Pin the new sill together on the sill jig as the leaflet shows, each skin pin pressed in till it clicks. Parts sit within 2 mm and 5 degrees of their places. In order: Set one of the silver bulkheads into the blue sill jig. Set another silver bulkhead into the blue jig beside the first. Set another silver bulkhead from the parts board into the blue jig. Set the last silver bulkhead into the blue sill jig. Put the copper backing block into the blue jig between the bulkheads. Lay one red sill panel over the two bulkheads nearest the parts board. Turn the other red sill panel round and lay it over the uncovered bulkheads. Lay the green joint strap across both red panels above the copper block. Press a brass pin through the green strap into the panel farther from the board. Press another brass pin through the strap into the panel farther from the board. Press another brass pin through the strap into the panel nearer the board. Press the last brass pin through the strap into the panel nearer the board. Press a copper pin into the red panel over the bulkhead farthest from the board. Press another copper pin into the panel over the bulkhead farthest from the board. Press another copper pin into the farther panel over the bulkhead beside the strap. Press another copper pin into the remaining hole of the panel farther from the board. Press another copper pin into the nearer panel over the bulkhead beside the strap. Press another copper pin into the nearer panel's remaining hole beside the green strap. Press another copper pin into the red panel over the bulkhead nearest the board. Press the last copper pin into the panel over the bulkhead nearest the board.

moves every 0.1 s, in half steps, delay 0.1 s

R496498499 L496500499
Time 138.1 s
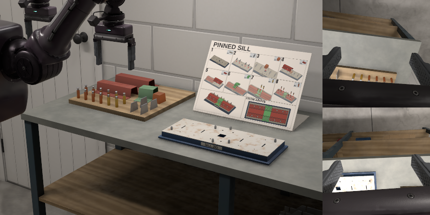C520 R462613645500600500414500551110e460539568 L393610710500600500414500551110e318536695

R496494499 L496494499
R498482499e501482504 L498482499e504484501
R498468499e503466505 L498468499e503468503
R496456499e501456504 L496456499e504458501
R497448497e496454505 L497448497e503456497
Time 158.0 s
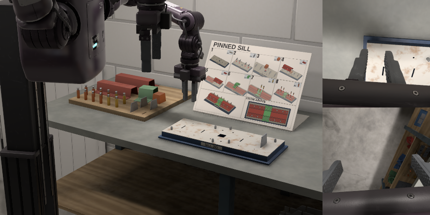C520 R492587552500600500517500598110e420513527 L519666724500600500583499444026e457571761

L423506582e394508507
L423506580e399506499
L424508578e404504492
L429512576e416500487
L441514563e441496487
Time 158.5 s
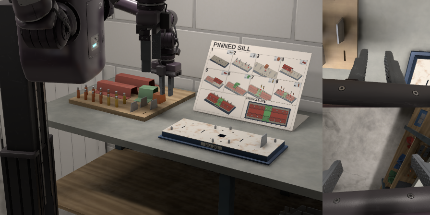C520 R492587552500600500517500598110e420513527 L498669746500600499583499444026e428572760

L455516546e463496490
L472518529e483496494
L482516515e497500497
L492510506e503502499
hold
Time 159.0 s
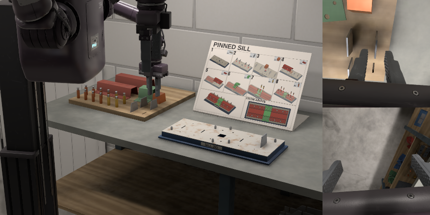C520 R492587552500600500517500598110e420513527 L489674756500600499583500444026e422572758

hold
hold
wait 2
L499498496
L500498494
hold
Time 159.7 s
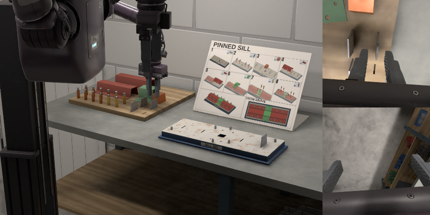C520 R492587552500600500517500598110e420513527 L489674756500600500583499444026e422572758

hold
L498500499
L498512499
L499524497
L499534497
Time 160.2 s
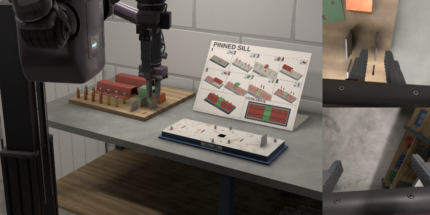C520 R492587552500600500517500598110e420513527 L489677755500600500583500444026e424572759

L498540499
L498530499
L498516499
hold
hold
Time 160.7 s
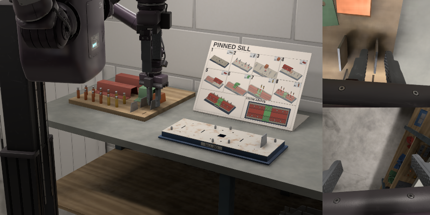C520 R492587552500600500517500598110e420513527 L489684756500600500583500444026e428572760

L499498497500500500474
hold
hold
hold
hold
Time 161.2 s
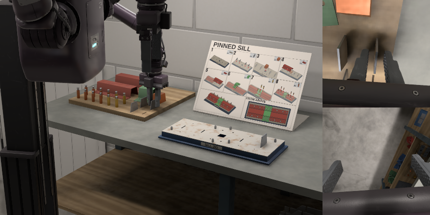C520 R492587552500600500517500598110e420513527 L489684756500600500583500444009e428572760

hold
hold
hold
L498482499e490506497
L499466497
L506456487
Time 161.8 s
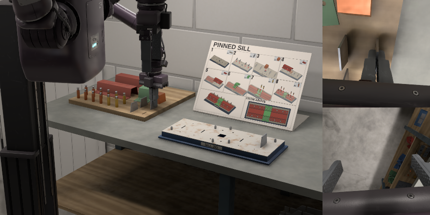C520 R492587552500600500517500598110e420513527 L489681756500600500583500444002e426572759

L516454476
L536464453
L557478428
L568486415
L570492414
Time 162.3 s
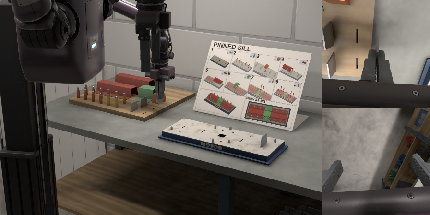C520 R492587552500600500518500598110e420513527 L500672743500600500583500444002e438572762

L569494413
L569494413
L569496411
L569496411500498500500e617492471
L569496411e617490458
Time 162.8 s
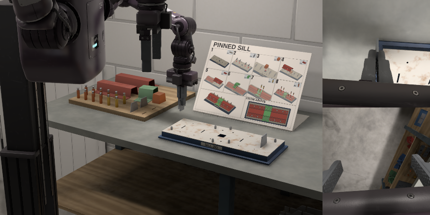C520 R492587552500600500518500598110e420513527 L520672720500600500583500444002e469571758

L571496412e609488451
L569496413e602490441
L569496413
L569496413
L569496413
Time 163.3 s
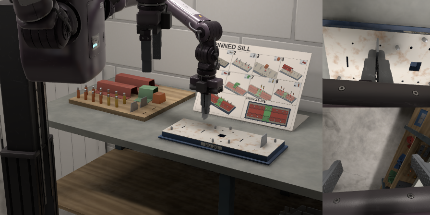C520 R492587552500600500517500598110e420513527 L540671696499600500583501445002e497569741

L570498414499500497500
L568502415
L561504423e554504412
L552506433
L537510451
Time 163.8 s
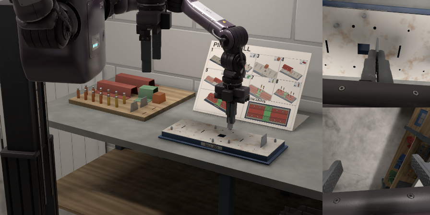C520 R492587552500600500517500598110e419513527 L560672673500600500583500445002e513571719

L523514470
L513512485
L506512496
L500508500
L497502501500498500500
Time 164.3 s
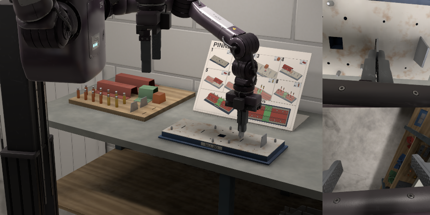C520 R492587552500600500517500598110e419513526 L565676667500600500583500445002e516574712

hold
hold
hold
hold
L498498506
hold
